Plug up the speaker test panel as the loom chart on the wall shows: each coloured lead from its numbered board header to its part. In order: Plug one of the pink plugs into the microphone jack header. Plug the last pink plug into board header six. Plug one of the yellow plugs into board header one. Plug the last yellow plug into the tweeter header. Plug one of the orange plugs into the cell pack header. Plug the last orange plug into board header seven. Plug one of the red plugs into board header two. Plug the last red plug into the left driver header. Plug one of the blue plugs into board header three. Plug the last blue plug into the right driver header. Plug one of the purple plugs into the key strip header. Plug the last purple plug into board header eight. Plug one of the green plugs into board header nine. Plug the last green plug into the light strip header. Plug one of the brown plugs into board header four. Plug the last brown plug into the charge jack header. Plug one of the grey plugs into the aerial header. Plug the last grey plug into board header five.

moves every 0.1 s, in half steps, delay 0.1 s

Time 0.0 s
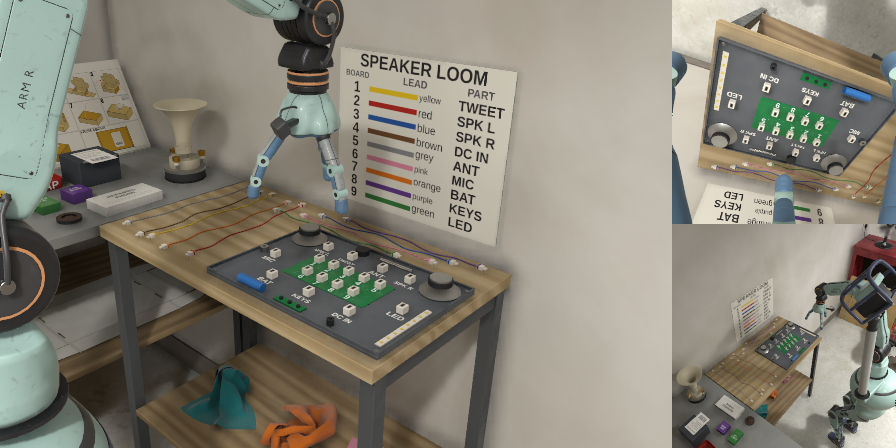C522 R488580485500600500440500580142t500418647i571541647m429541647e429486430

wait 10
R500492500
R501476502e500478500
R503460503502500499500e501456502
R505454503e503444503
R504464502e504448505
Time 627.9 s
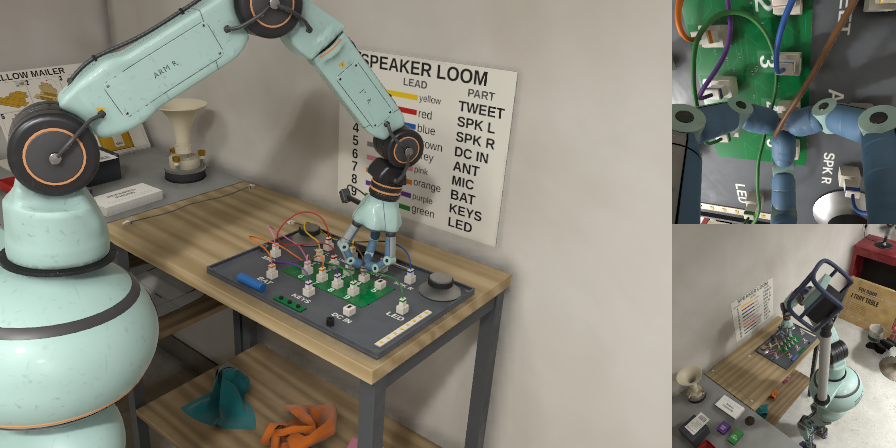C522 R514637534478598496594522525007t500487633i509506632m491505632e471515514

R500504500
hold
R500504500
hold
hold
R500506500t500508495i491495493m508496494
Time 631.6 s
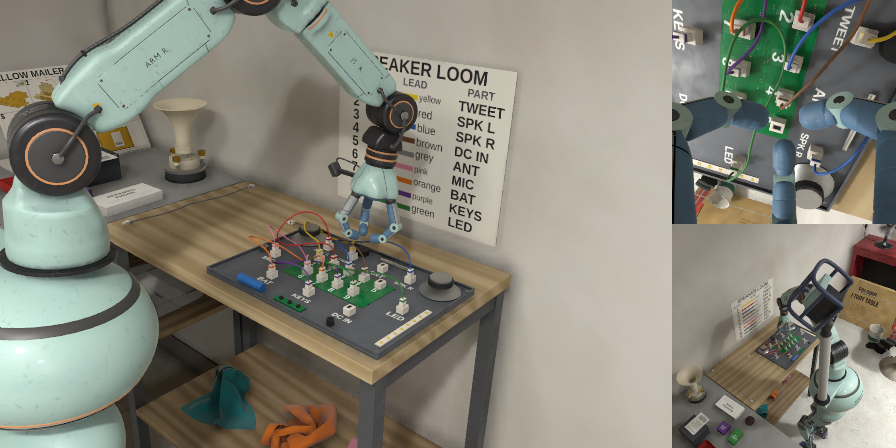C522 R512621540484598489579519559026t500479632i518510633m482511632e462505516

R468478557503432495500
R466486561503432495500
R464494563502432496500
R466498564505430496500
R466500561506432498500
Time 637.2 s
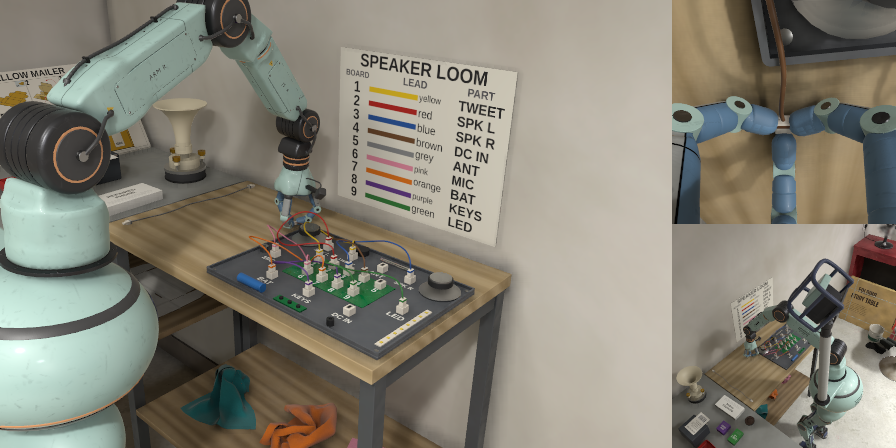C522 R476646606494600506402496480009t500486632i510507632m490506630e446523550

hold
hold
R500478500
R500452497500502500500
R501422489499508498500
R500406479499518498500
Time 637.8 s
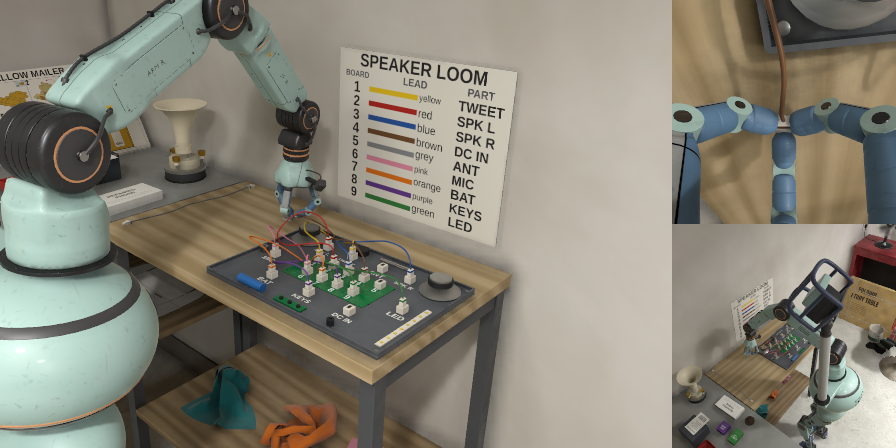C522 R476636605495600506402496483008t500487632i510507632m490506631e444516547

R500406466497538497500
R502418453496558498500
R502436445494568500500
R506448439492570499500i487490489m510495493
R509458437493570501500
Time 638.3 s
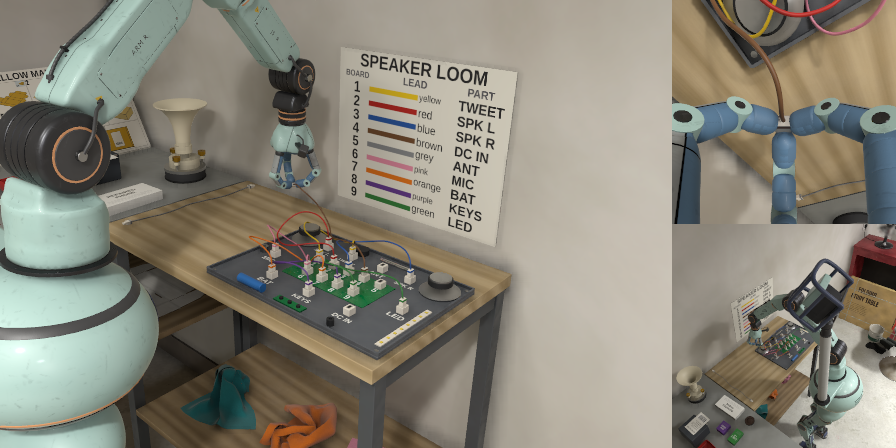C522 R477616592500600504406499535008t500487632i510507632m490506631e438499535

R510462433493570501500
R512468429493570501500
R511472427493570501500
R514474427493568504500
R514476427494570505500i487489488
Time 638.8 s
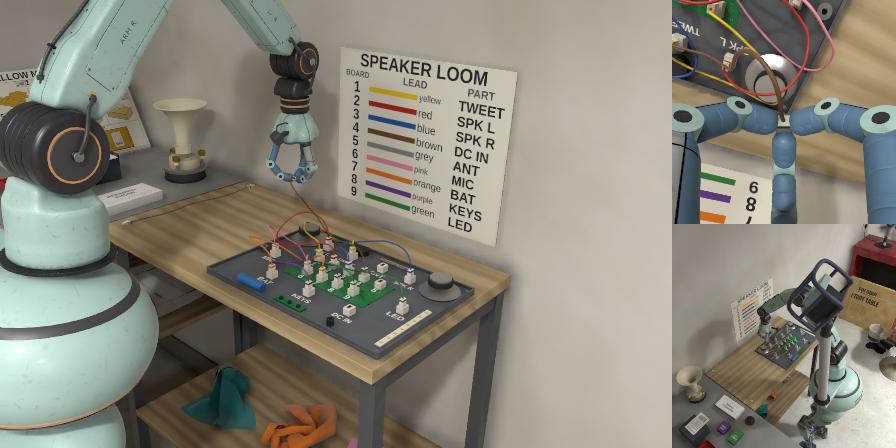C522 R480607572499600498449501586008t500487632i510507633m491506631e436489523

R514480427494568505500
R515482426494568505500
R517484425495570504500
R518486423497570505500
R521490424497568505500
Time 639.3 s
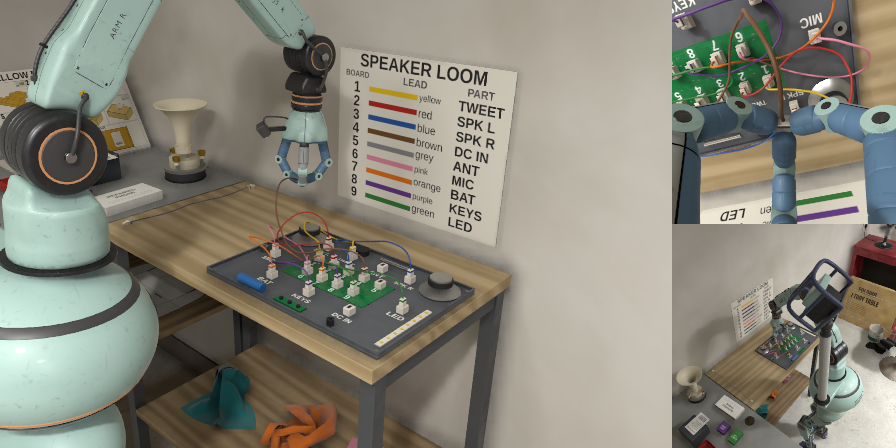C522 R484602552493600497512503599008t500487632i510507633m491506631e436484513

R524494421497570505500
R523498422498570507500
R524500424499570508500
R527504424501570507500
R528508423501568504500
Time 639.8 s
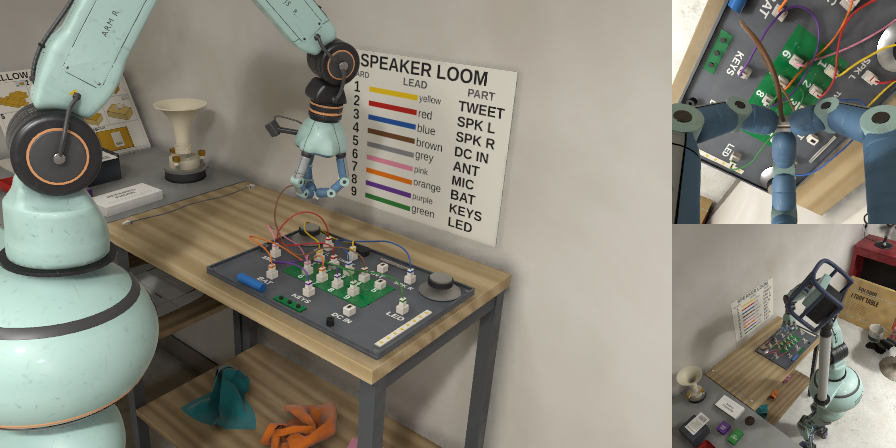C522 R491602531486599504571507570008t500487632i510507633m491506631e440482503

R530514418501568504500
R533524416501564504500
R537544418500542503500
R539564426501520502500
R532580448500506500500i487488488m509496494
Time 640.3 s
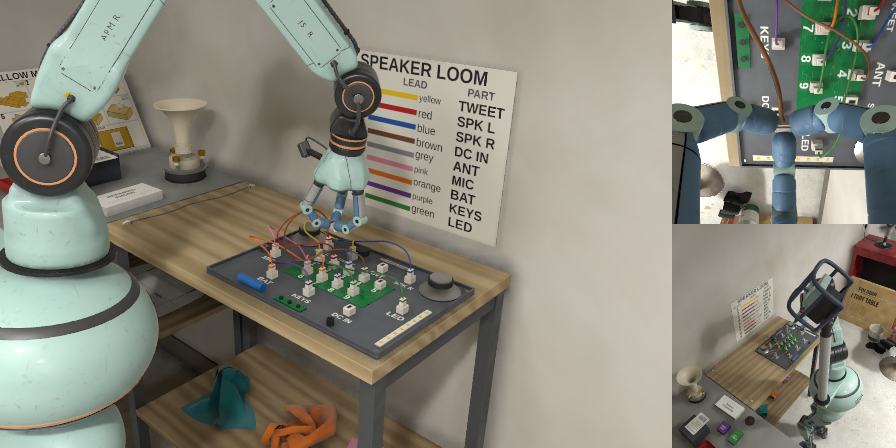C522 R500611509486598512595510530008t500487632i510507633m491506631e450487494

R521588469499502498500
R509574486
R502552496
R500526500
Rt500507496i491490491m505499497
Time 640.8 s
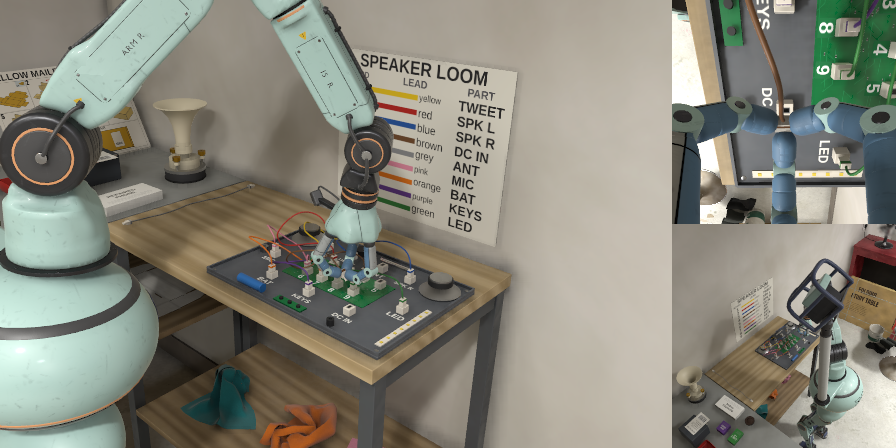C522 R503628505487598512595509529008t500486632i510507633m491506631e461496494

hold
hold
hold
hold
hold
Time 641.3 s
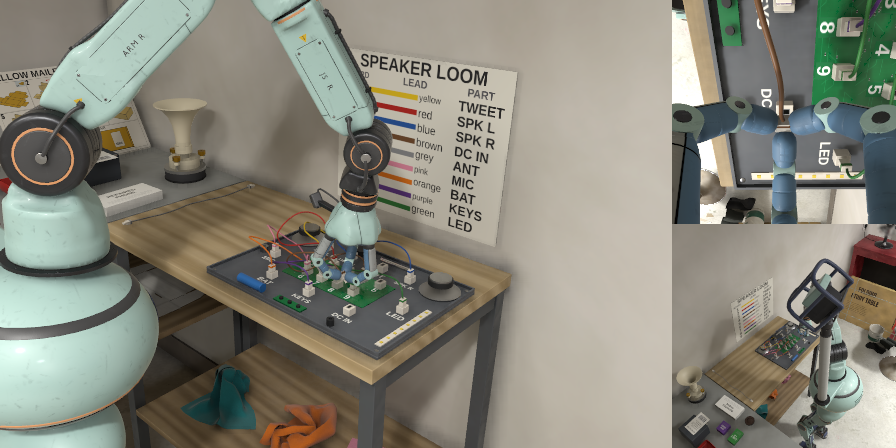C522 R503628505487598512595509529009t500486632i510506633m491506631e461496494

R498518501t500506496i492490492m504499498
R497536503t500505497i493491493m502500499
R497546505i494492494m501501500
R497546505t500504498i494493495
R497540503i495494495m500501500
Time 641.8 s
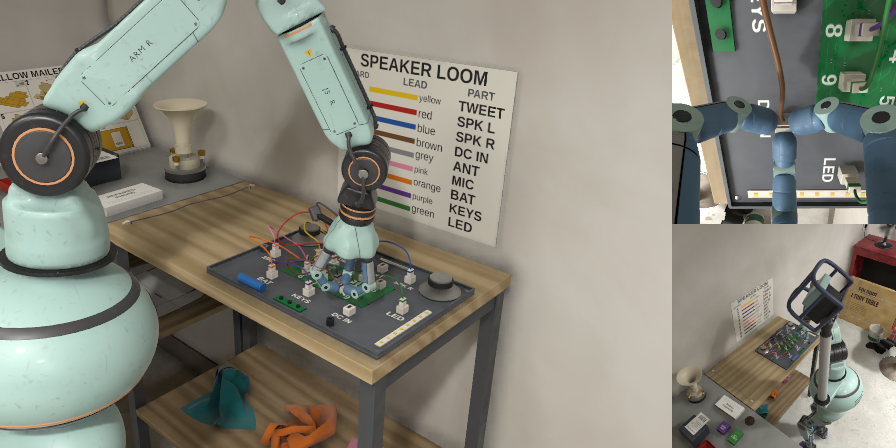C522 R502637506487598512595509529009t500486632i511506633m491506632e466501495

R498532501t500503498
R502518499
R505504496i496494496m499501501
R503500495499500498500m499501501
R505500496i495495496m499500501
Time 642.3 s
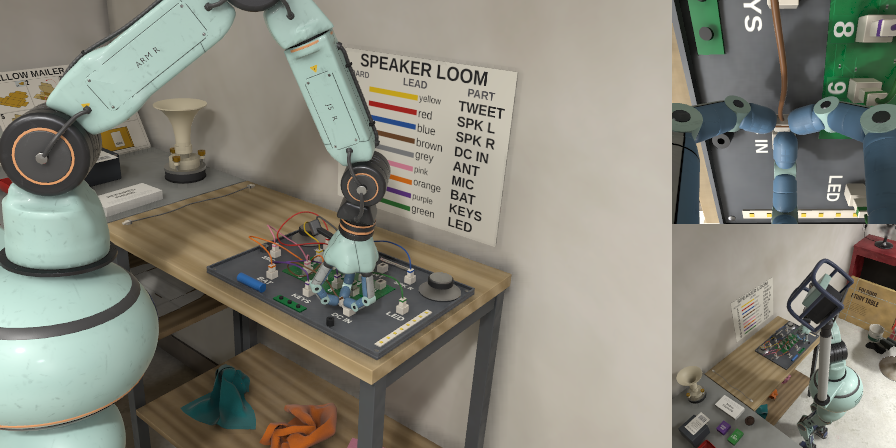C522 R503641505487599512595509529010t500485633i511506633m491507631e469504495

R506498495497500497500t500505497i494495495m500499500
R506496495497500497500
R505496496497500497500m503498497
R506496495496500495500
R506496495496500495500
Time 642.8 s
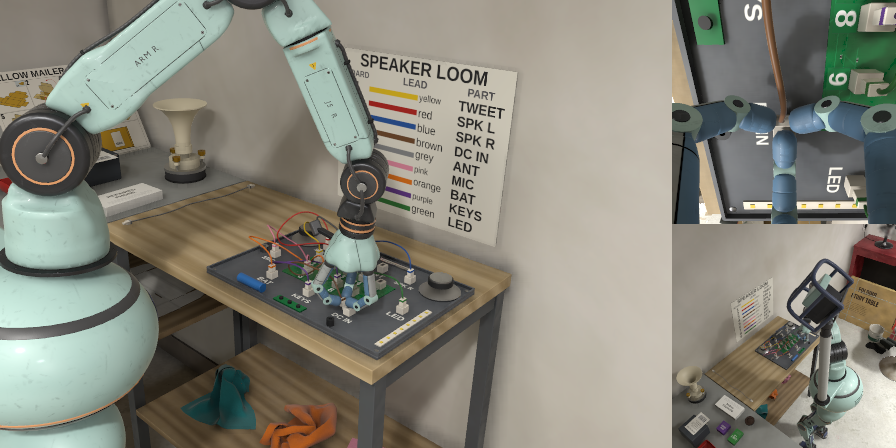C522 R504640504490599509595507529009t500485633i512506633m492505630e468503495

R506498495496500495500
R506498495496500495500
R507498496
R506498498499500498500
hold
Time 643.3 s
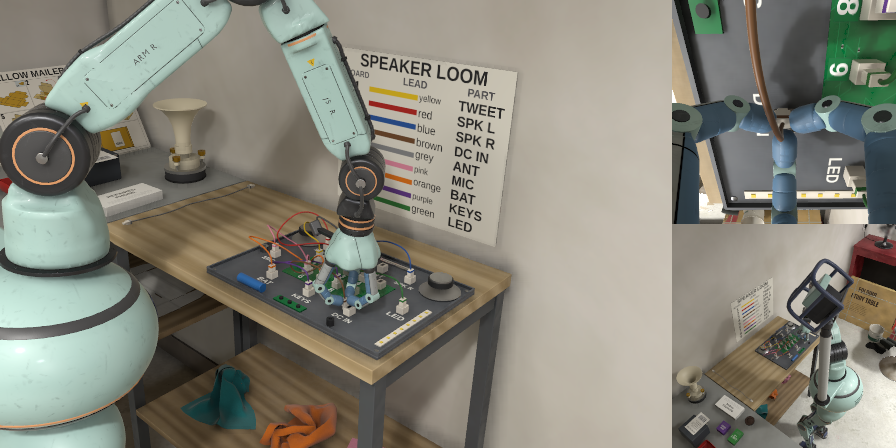C522 R505640503493599507596505529009t500485633i512506633m493505629e467502496

R500500500499500498500
R497500503
R497496503
R498490501t500503498i495496496m498501501
R502488499t500502499i496496497m497501502
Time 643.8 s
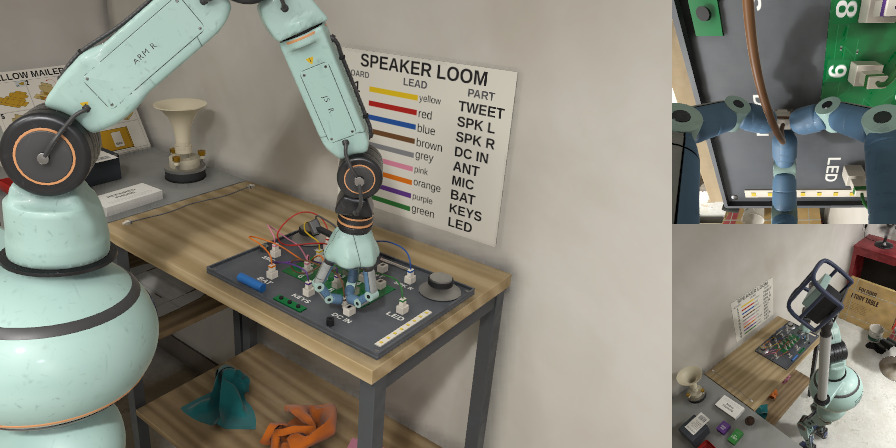C522 R504639504493600506596505529008t500485633i511507633m493505629e466501496

R505490496
R506492495
R506494495
R508498493
R508500493
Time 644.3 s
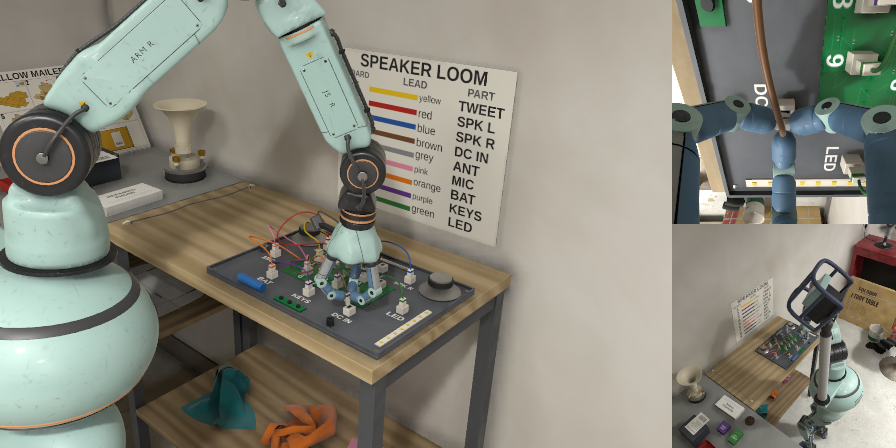C522 R506637503493600506596505529010t500485633i511507633m490506631e466500495

hold
hold
hold
R502502499509494508500
R503504497519490513500
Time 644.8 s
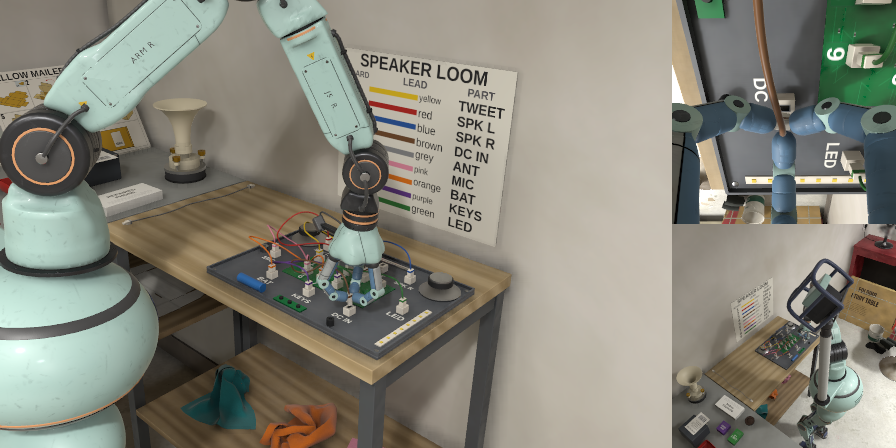C522 R506637502491599509595506531010t500485633i511507633m490506631e467501494

R503504497523488514500
R502502499523486514500
R503504500515492508500
R501504502
hold
